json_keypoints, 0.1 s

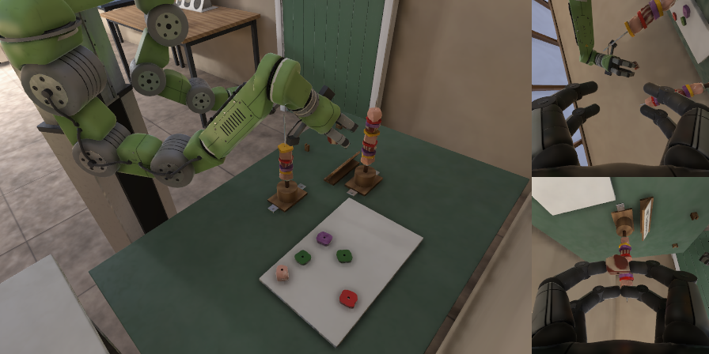R 610 -2 243, 45 52 -73, -75 66 0, 23, tips 19 -22 131, 18 16 131, -18 7 128, -18 -8 128. L 464 188 214, 41 -87 28, 62 4 -79, 60, tips 18 38 139, 18 -38 138, -18 -38 138, -18 38 139. Base. Camera 649 -670 670, -26 72 -65, 96 28 -7
{"right": {"points": [555.5, -64.2, 330.2, 625.8, -16.2, 243.0, 593.5, 11.8, 242.8], "thumb": [19.1, -22.3, 131.0], "index": [18.4, 16.4, 130.9], "middle": [-18.4, 7.1, 127.9], "ring": [-18.4, -7.6, 127.8]}, "left": {"points": [414.1, 292.5, 180.3, 488.4, 190.0, 182.4, 438.7, 186.8, 245.4], "thumb": [18.4, 38.2, 138.6], "index": [18.4, -38.1, 138.4], "middle": [-18.4, -38.1, 138.5], "ring": [-18.4, 38.2, 138.6]}, "base": [0.0, 0.0, 0.000]}

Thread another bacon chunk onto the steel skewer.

{"right": {"points": [517.0, -60.2, 370.4, 580.3, -6.5, 282.5, 558.9, 11.6, 282.7], "thumb": [18.9, -16.8, 128.6], "index": [18.4, 7.9, 127.4], "middle": [-18.4, 6.4, 127.5], "ring": [-18.4, -7.0, 127.7]}, "left": {"points": [414.0, 292.2, 180.4, 488.3, 189.9, 182.5, 438.9, 186.6, 245.4], "index": [18.4, -38.1, 138.5], "ring": [-18.4, 38.1, 138.6]}, "base": [0.1, -0.2, 0.000]}
